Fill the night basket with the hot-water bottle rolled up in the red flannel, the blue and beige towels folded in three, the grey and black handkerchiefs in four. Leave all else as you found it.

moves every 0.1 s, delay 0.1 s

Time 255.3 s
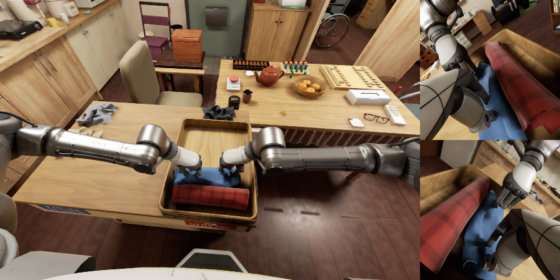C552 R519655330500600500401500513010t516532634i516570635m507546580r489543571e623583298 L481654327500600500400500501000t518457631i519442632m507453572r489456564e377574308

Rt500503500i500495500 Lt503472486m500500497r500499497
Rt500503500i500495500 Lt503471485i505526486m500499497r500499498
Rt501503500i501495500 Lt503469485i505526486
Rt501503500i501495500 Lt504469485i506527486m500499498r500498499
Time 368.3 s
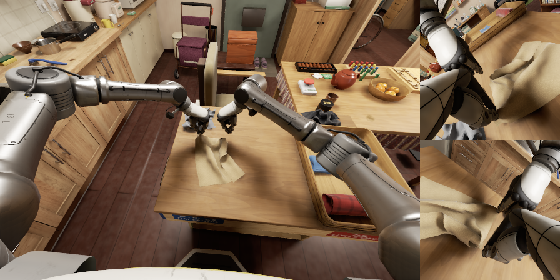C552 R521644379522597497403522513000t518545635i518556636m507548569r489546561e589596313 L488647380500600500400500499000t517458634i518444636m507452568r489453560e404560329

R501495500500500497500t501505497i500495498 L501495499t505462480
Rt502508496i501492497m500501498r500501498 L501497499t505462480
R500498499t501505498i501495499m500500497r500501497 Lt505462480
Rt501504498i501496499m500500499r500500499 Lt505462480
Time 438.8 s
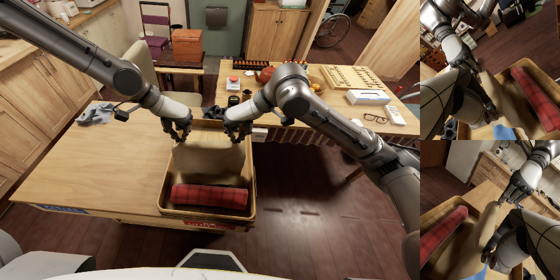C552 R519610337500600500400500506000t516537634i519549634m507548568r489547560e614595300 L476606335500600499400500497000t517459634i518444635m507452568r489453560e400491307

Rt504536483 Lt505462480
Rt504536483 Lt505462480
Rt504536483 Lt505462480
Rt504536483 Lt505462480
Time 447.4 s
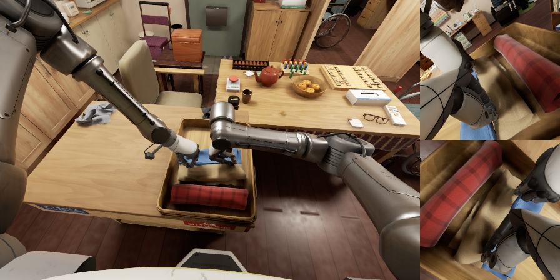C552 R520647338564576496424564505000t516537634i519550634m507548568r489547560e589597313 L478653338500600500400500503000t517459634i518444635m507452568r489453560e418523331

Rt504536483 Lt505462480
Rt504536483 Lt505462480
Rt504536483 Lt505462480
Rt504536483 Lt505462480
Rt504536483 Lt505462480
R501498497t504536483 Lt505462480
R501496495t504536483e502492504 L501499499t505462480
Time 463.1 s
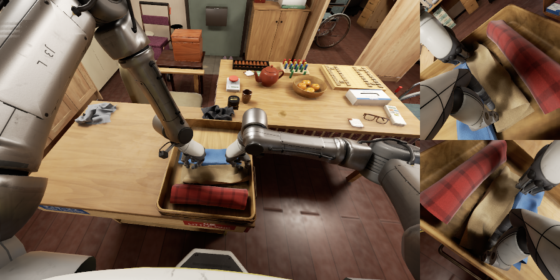C552 R533654337547588497412547505000t517539635i517562636m507547580r489543572e610592304 L479655338476597501403476502000t517460635i518439635m507453580r489457572e451515332

hold
L498500499i499499501
Ri500501500 L497500499
R498499500 L496500499
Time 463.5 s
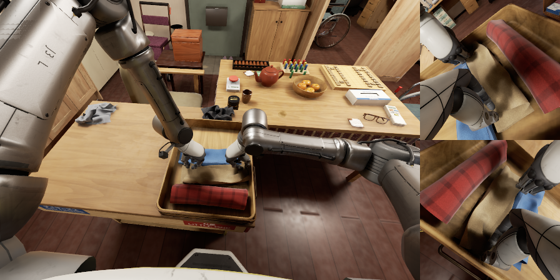C552 R533654337547588497412547505000t517539635i517561636m507547580r489543572e610592304 L479655338476597501403476502000t517461635i517439636m507453580r489457572e450515332

L494500499500500501500i500498500
R498500500 L493501499
R498500499i500501500 L493501499500500501500
R497499499 L492501499
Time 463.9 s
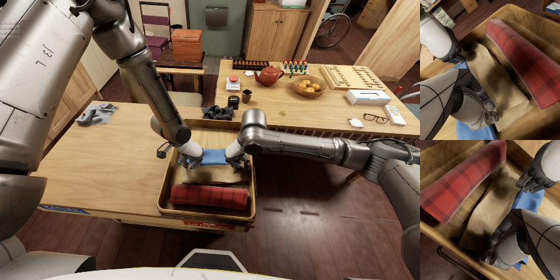C552 R532654338547588497412547505000t517539635i517561636m507547580r489543572e610592304 L477655338475597501403475502000t517461635i517437636m507453580r489457572e449514332

Ri500502500 L491501500500500501500
R498500500 L491501500i499500500
R497500500 L491501499500500501500
R497499500501500499500i499501500 L491501499i500501500
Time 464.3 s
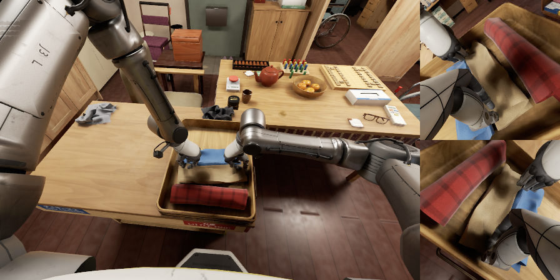C552 R531654338547588497412547505000t517539635i518562635m507547580r489543572e609593305 L474655338474597501403474502000t517461635i517437636m507453580r489457572e447514332

L491501499500500501500
R498500499 L492501499
R498500499 L493501499500500501500
L493501499
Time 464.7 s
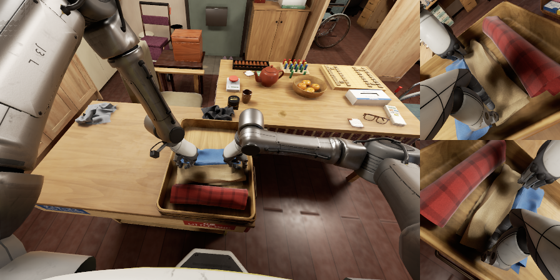C552 R530654338547588498412547505000t517539635i517562635m507547580r489543572e608593305 L471655338474596501404474502000t517461635i517438636m507453580r489457572e446514332

R499499500i500500501 L494501499500500501500
R498500500 L495501498i500501499
L496501498
L497501499
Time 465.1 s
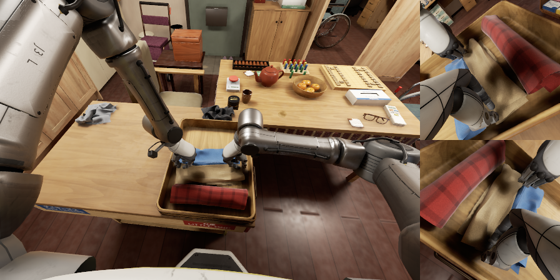C552 R530654338547588498412547505000t517539635i517561636m507547580r489543572e608593305 L470655338473596501404473502000t517461635i517438635m507453580r489457572e445514332

hold
Ri499501500
hold
R500499499 L499499499500500501500
R500495499 L499495499i500500501
R499491499 L499490499499500501500
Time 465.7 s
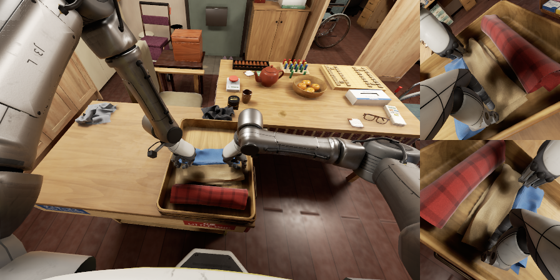C552 R530654338547588498412547505000t517539635i517562636m507547580r489543572e608592305 L469655338472596501404472502000t517461635i517439635m507453580r489457572e445513331

R498486499499500501500 L500484499
R498481499i500500499 L501479500
R498476501500501503500 L501474502500500498500
R497473502501501506500 L502471504500500497500
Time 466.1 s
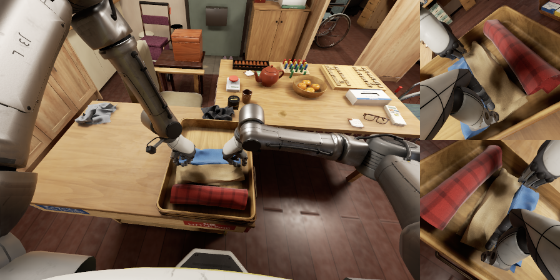C552 R529647338546589497411546505000t517539635i517562635m507547580r489543572e609589306 L469647339472596500404472503000t517461635i517438636m507453580r489457572e441506328

R496472504501501509500i500500501 L502471507500499495500
R496472506501501512500 L502472510500498493500
R496475507501501513500 L501476511500499492500
R496479507501502512500 L501480510500499492500
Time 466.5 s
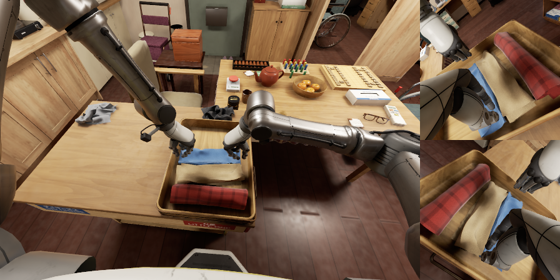C552 R527636341532595498406532507000t517539635i517562636m507547580r489543572e614586304 L471635342480598500402480501000t517461635i517438636m507453580r489457572e424501324

R497483506500502511500 L501485508499499493500
R498487504500501509500 L501488507499499494500
R499490503501501507500 L500492505500499495500
R499493502501500505500 L500494503
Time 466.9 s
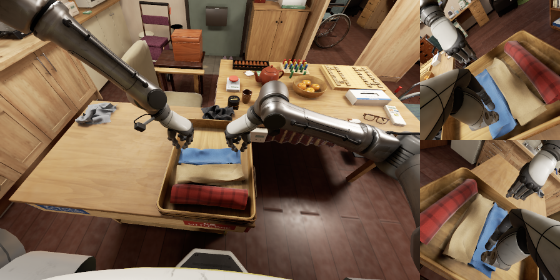C552 R526629343517598498402517509000t517539635i517562636m507547580r489543572e618585302 L472629346490599499401490500000t517461635i517438636m507453580r489457572e410504321

R500496500 L500497501500499498500
hold
hold
hold
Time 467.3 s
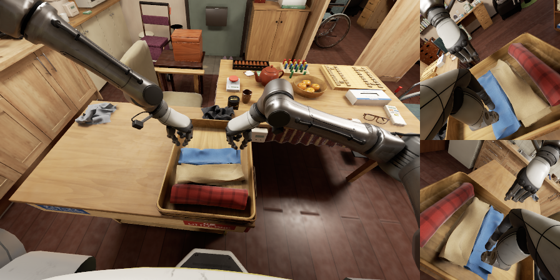C552 R525628344514599499401514509000t517539635i517562636m507547580r489543572e618585301 L472628347493600499400492499000t517461635i517438636m507453580r489457572e408505321

L501499498
hold
B500504500
B500510500
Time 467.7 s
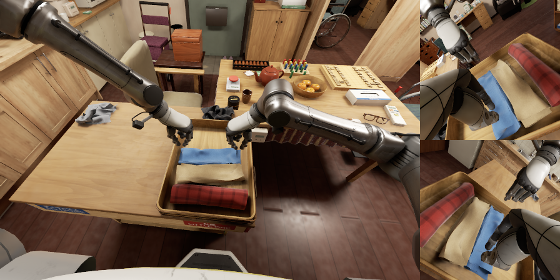C552 R525628344514599499401514509000t517539635i517562636m507547580r489543572e618585301 L472628347492600499400492499000t517461635i517438636m507453580r489457572e407505321

B500518500
B500525500
B500532500
B500539500
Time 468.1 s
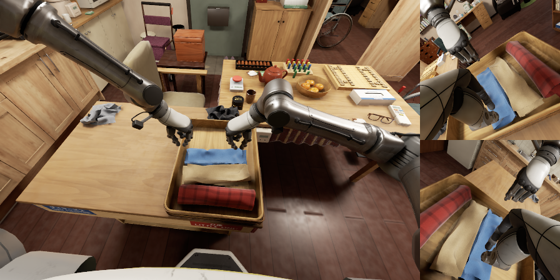C552 R525628344514599499401514509000t517539635i517562636m507547580r489543572e618585301 L472628347492600499400492499000t517461635i517438636m507453580r489457572e407505321

B500545499
B500550499
B500555500
B500560500
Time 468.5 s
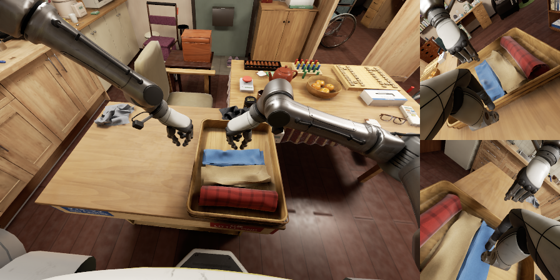C552 R525628344514599499401514509000t517539635i517562636m507547580r489543572e618585301 L472628347492600499400492499000t517461635i517438636m507453580r489457572e407505321

B500564500
B500567500
B500569500
L499499499 B500571499
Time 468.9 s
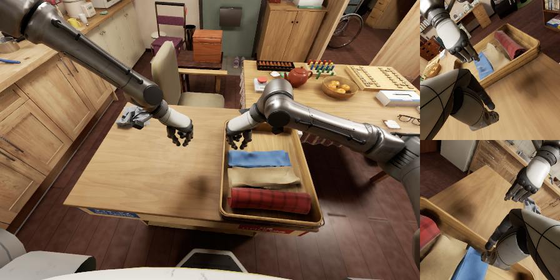C552 R525628344514599499401514509000t517539635i517562636m507547580r489543572e618585301 L472628347492600499400492499000t517461635i517438636m507453580r489457572e408505321

B500571499
B500571500
B500571500
B500570500
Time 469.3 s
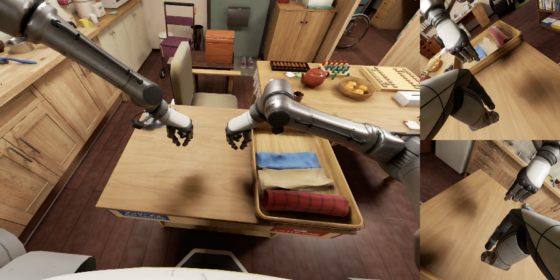C552 R525628344514599499401514509000t517539635i517562636m507547580r489543572e618585301 L472628347492600499400492499000t517461635i517438636m507453580r489457572e408505321

B500567499
B500564500
B500561500
B500556500
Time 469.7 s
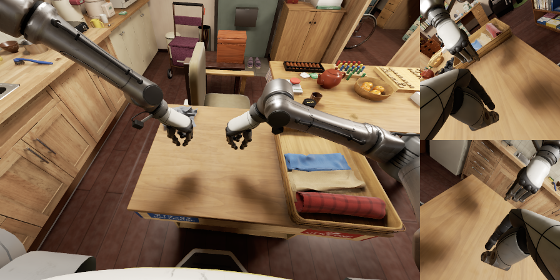C552 R526628344514599499401514509000t517539635i517562636m507547580r489543572e619585301 L472628347493600499400493499000t517461635i517438636m507453580r489457572e408505321

B500551499
B500546500
B500540500
B500533500
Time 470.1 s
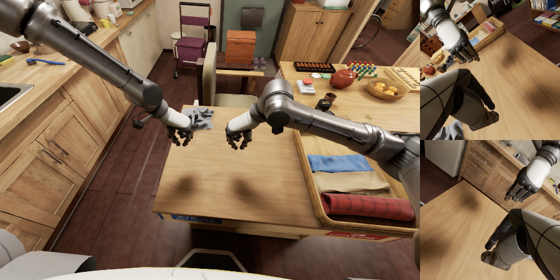C552 R526628344514599499401514509000t517539635i517562636m507547580r489543572e619585301 L472628347493600499400493499000t517461635i517438636m507453580r489457572e409505321

B500526500
B500519500
B500512500
hold
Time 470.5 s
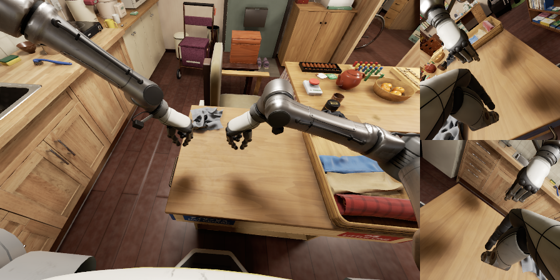C552 R526628344514599499401514509000t517539635i517562636m507547580r489543572e619585301 L472628347493600499400493499000t517461635i517438636m507453580r489457572e409505321

hold
hold
R500499505500501501500t500498500i500502500 L500499505t500503500i500498500
R498499513t499494500i499506500 L499499512500499499500t499506500i499494500
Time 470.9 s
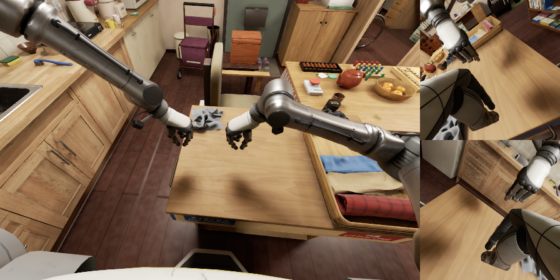C552 R525628345514599498401514510000t517539635i517562636m507547580r489543572e618585302 L472628348492600499400492499000t517461635i517438636m507453580r489457572e407506321

R496499519500502502500t499491500i499509500 L498500519500498499500t499509500i499491500
R496499524501502503500t498491500i499510500 L498500524500498498500t498509500i499490500
R497499530501503503500 L499499529501498498500
R497499535501504503500 L499499533501497498500
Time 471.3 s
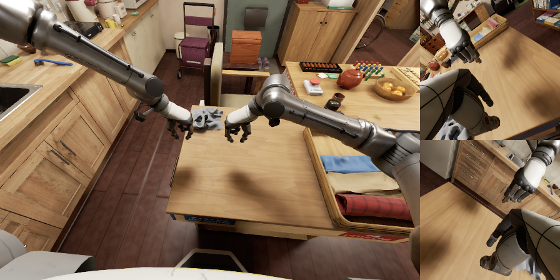C552 R524628355510599498401510513015t515529635i516572636m507547580r489543572e614585305 L472628359495600499400495496015t515471635i516427636m507453580r489457572e402513322

R497499536501504504500 L499499535501497498500
R497499536502504504500 L498499536501497498500
R497499535502503504500 L498499535501497498500
R496499532502503504500 L499499532501497498500
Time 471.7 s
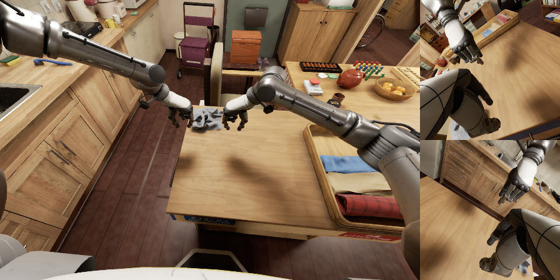C552 R522628372504600498402504518016t515528635i516573636m507547580r489543572e608585309 L471628374498600499400497492016t515472635i516426636m507453580r489457572e400524324

R497499527502503503500 L500499527501497498500
R498498522502503502500 L500499521
R499498516 L500498516501499499500
R499499511501501501500 L500499511
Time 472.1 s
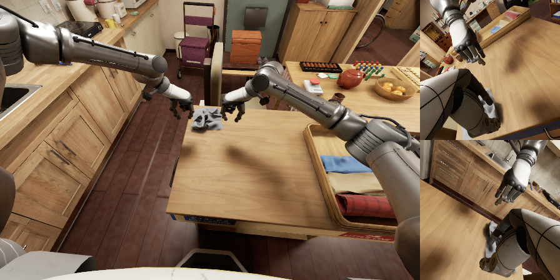C552 R521628382501600500402501522016t515528635i516573636m507547580r489543572e602584312 L471628385500600500401500489016t515472635i516426636m507453580r489457572e400531326

R500499506 L500499505
L501499500500499500500
hold
hold
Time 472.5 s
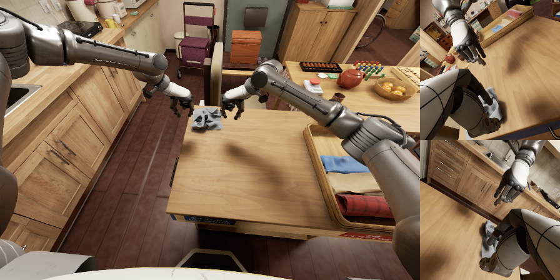C552 R521628384500600500403500523016t515528635i516573636m507547580r489543572e601584313 L471628386500600500401500488016t515472635i516426636m507453580r489457572e401532326

R498501501500498500500i500499500
R495503505500496501500t500498500i500502500 L500499499
R492505508500494501500 Le505500502
R492508510500492501500
